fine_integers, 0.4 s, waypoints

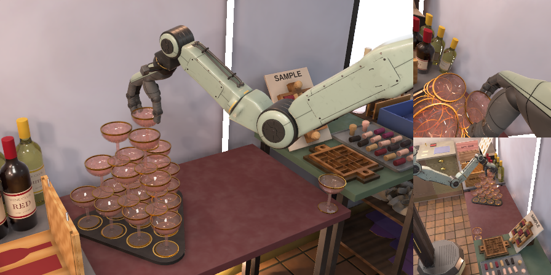R 747 309 1102, -1 -1 -100, 97 23 -1, 78, tips 20 8 149, 31 105 150, 8 104 150, -13 51 67. Base. Camera -396 780 1638, 77 -46 -45, -50 -86 2
74707,30862,110180,19533,24592,-149,7751,1989,779,14865,3079,10470,14963,808,10411,15001,-1340,5138,6688,0,0,0

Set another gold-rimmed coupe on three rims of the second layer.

74622,30916,109600,19545,24620,-61,6251,2061,2233,14848,2998,9682,14963,805,9726,14948,-1335,5053,6743,-6,0,1
